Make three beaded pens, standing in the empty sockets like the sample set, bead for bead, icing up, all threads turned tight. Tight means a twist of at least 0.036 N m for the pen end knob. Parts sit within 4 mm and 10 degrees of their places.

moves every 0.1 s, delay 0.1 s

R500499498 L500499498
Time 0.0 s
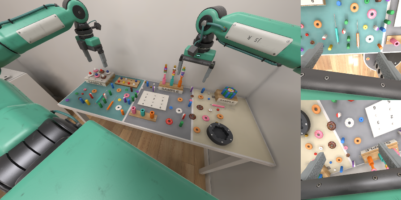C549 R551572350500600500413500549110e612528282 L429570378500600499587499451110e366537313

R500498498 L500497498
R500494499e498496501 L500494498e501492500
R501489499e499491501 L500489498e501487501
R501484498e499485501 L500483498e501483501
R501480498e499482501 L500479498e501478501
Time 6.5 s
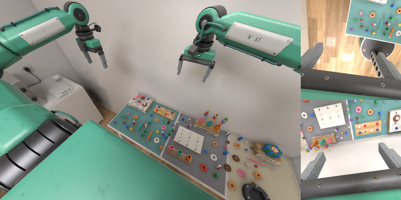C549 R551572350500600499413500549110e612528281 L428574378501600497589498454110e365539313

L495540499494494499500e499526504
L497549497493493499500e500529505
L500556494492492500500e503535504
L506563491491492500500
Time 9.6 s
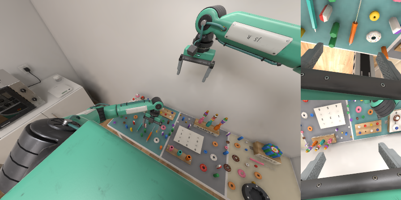C549 R550572350500600499413500549110e611528282 L501675331480591463589500454110e422624330

hold
L500500498500500500482
L501505498
L501511498500500499460e501497504
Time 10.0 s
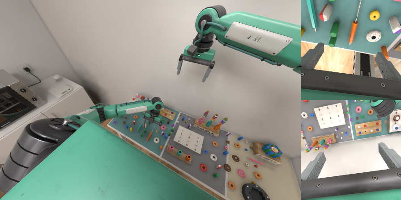C549 R550572350500600499413500549110e611528282 L501675331480591463589500454096e422624330

L501519498500501499460e501492509
L500525499500500500460e503493507
L501527498500500500477e505501501
L501524499
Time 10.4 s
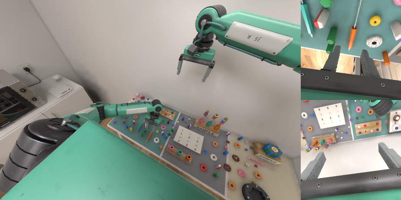C549 R550572350500600499413500549110e611528282 L501683331480591462588500453032e422622332

L501517498
L500510499
L500505499
hold
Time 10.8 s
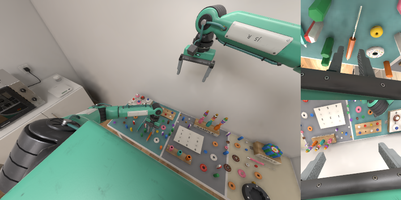C549 R550572350500600499413500549110e611528281 L501691331481591462588499453029e423624331

hold
hold
L500503498
L500508497
L500510497
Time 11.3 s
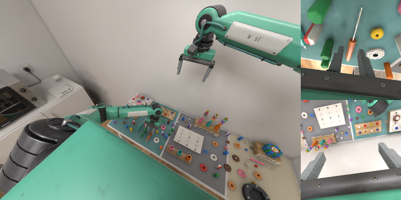C549 R550572350500600499413500549110e611528282 L501692331481591463588499453029e423624330

L500509498
L500506499
L500503499500500501477
L501501499
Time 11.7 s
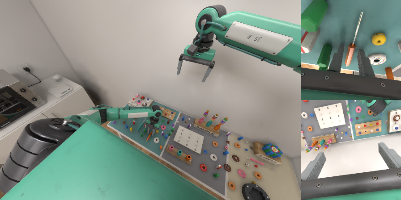C549 R550572350500600499413500549110e611528282 L501696330481591462588499453029e423625329

hold
hold
R502499498 L500498499
R509500494 L500490498501501499500
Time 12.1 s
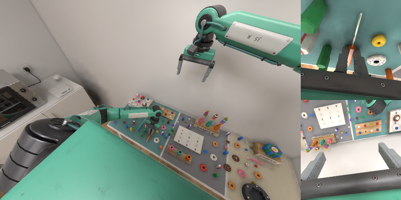C549 R551572350500600499413500549110e612528282 L501696330480590462588500453013e424626330

R518502488500501500496 L502478498502501499500
R532505481500503501500 L508464494509503495500
R543509475499506501492 L517455490516506491500
R551513470498509501500 L528453482523509486500
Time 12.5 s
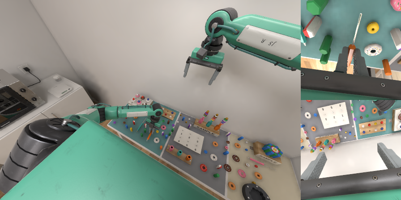C549 R560574345499600499414500552098e618529277 L504686329484594471587500450013e422624330

R554516468497511502488 L538457476527511482500
R555519468497513503500e538514462 L544465471529513479500
R554520469497514503487e536512458 L547471470529513477500
R553521470497515502500 L547477469528513475500
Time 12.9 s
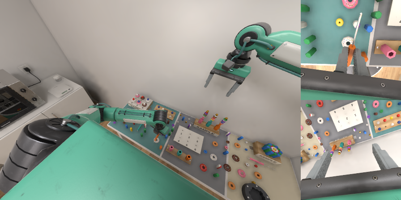C549 R584582332495600496426499567073e639536258 L522668318512598515576500435013e425625331

R552522470496515503486 L548480469527513474500
R551523470496516503500 L549483467526513472500e517519484
R552523471497517504487 L551485464525512471500e518520482
R551525471498518504500 L552488460523512471500e520522478
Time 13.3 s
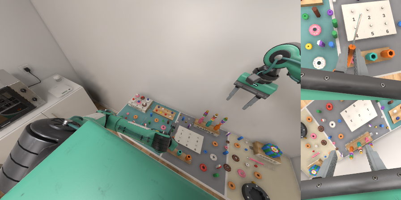C549 R603591321490599493441500581049e648541244 L539662307547579540564500424013e430631327

R551526471498519504488 L552492458520512473500e522522475
R549527471497519504500 L545498462515510479500e523519477
R549528473498519505492 L535505469509507486500e522515481
R547530474498519505500 L522510481504503493500e516510486
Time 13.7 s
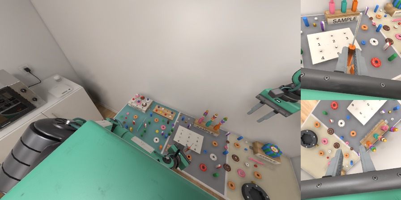C549 R624602310481598493465500594026e655548226 L559659291575546547553500415013e439640317

R547531474499519504496 L511511490502501497500e510506491
R546532475499518504500 L504507497
R544534475499518505500
R543536476500518505500
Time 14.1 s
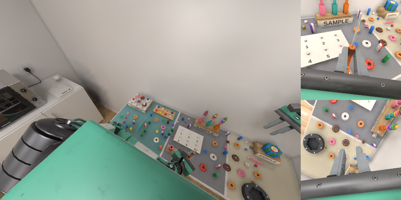C549 R645616300473596498491500600022e658555210 L564662287578542546551500414013e444643313

R543538477500518505500 L498500500
R542540478501518504500e500511485
R540542479501517504500
R537544481501516504500
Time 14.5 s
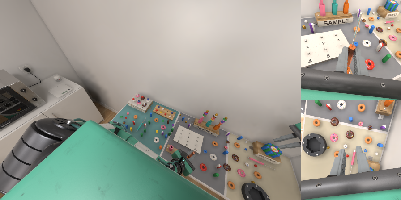C549 R663633290466594506517500599022e658561200 L564663287578542546551500414013e444643313

R535548482501515503500
R532551483501514503500
R528553485502513503500
R522555488502512502500
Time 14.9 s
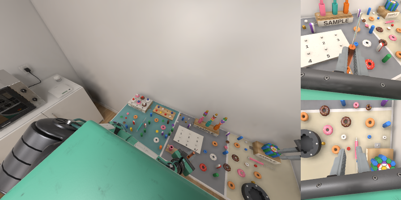C548 R677654283463592514537501593022e657568198 L564663287578542546551500414013e443643313

R517555491501510501500
R511550495501506501500
R506542497501503500500e495523521
R501530499
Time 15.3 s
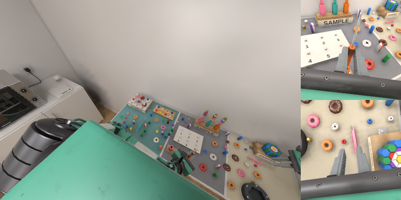C548 R685676280462590520548500588022e655579203 L564663287578542546551500414013e443643313

R500518499
R498508499
hold
R499499500
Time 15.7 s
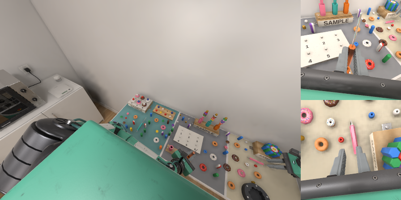C549 R685683279463591521549500587022e654584207 L564663287578542546551500414013e443643313

hold
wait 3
R498497500 L498499500
R497496500
hold
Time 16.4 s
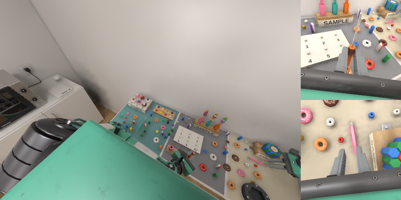C549 R685683279463591521548500587022e654584207 L564663287578542546551500414013e443643313

L498499500
hold
hold
L499500500
L498503500499500501500
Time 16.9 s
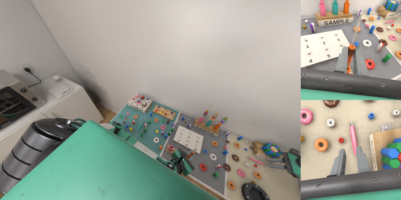C549 R685683279463591521548500587022e654583207 L564663288578542546551500414013e443643313

L498505499
L498505499
L499505499
L499505500
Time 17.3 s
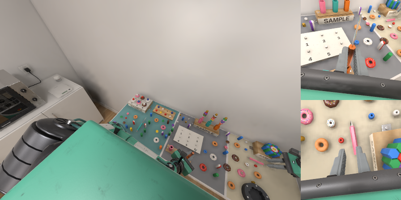C549 R685683279463591521548500587022e654583207 L564665287577543546551500414013e443643313

L499505500
L499505500
L499506500
L499505500
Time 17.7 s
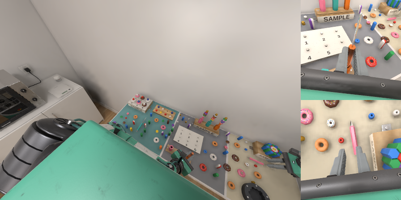C549 R685683279463591521548500587022e654583207 L564668288577543546551500414013e442643312

L498505499
L498505499
L499505500
L499504500e503499502
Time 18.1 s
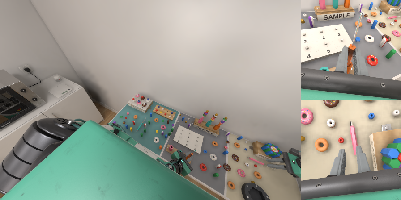C549 R685683279463591521548500587022e654583207 L564670288578543546551500414013e442644311

L499502500
hold
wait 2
R498500500
R499503500501500499500
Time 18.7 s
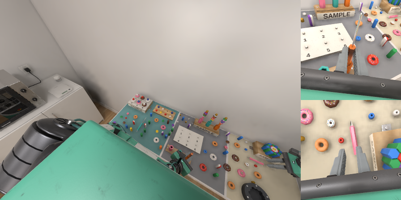C549 R685683279463591521548500587022e654583207 L564671288577543546551500414013e442643312

R499505500502500499500
R499505500503500498500
R498504501504500498500
R498504501505500497500
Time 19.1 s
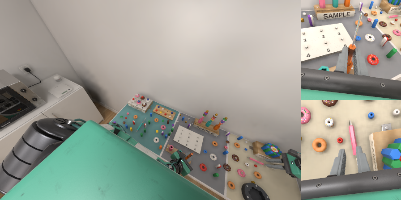C549 R685685280464591523548497587022e654584207 L564671288577543546551500414013e442643312

R498504501506500497500
R498504500506500497500
R498504500505500497500
R498504501505500497500
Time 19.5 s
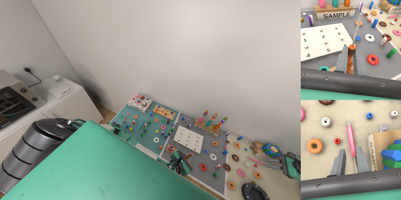C549 R684687280468590530548488587022e654585203 L564671288578543546551500414013e442643312

R498504501506500497500
R498504500505499497500
R499504500504500497500
R499504501503500498500
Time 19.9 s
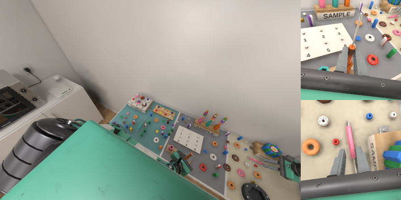C548 R684689281471589536547480586022e653587200 L564671288577543546551500414013e442643312

R499504501502500499500
R500504501
R500505500
R499505501
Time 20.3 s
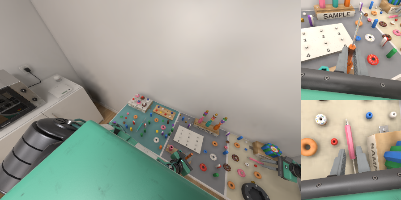C548 R685692281473588539546476585022e653588200 L564671288577543546551500414013e442643312

R498504501
R499503501
R499502500
R499501500
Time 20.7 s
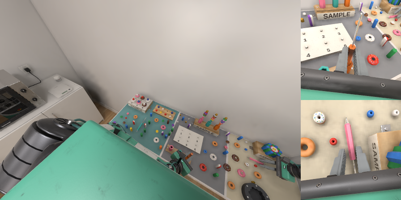C549 R685694281473588539546476585022e652590202 L564671288577543546551500414013e442643312

R499501500
R500502501
R499498500
hold
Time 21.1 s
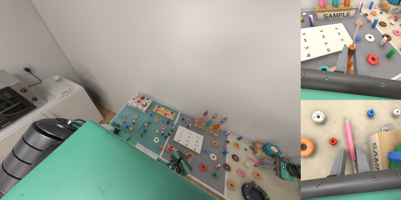C548 R685695282473588539546477585022e652591203 L564671288578543546551500414013e443643312

hold
hold
hold
hold
R499499500501500499485
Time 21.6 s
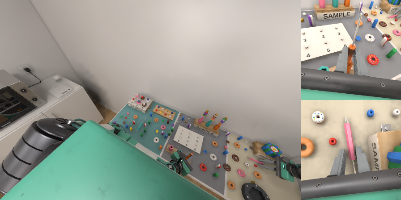C548 R685695282473588539546476585022e652591202 L564671288577543546551500414013e442643312

hold
R499499500
hold
R499497500
R498494499
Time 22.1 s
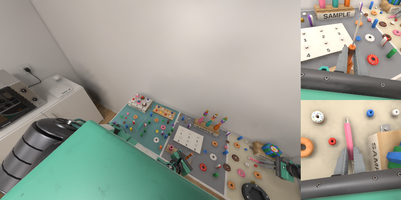C548 R685695282474588540546475585012e652591202 L564671288577543546551500414013e442643312

R498489497
R498485496499500501500
R498483497495500503500
R498483497490500506500
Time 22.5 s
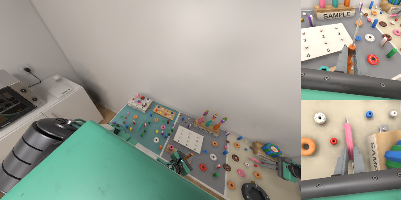C548 R685691281473588539546476585012e653588200 L564671288577543546551500414013e442643312

R500483497487500507500
R500484497487500507500
R499487498490500505500
R499489498
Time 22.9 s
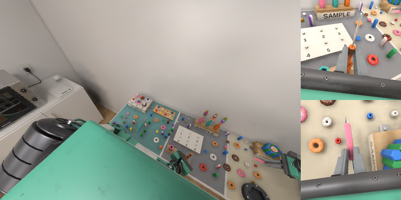C549 R685684280464590523548496588012e654585207 L564671288577543546551500414013e442643312

R498493498498500501500
hold
hold
hold
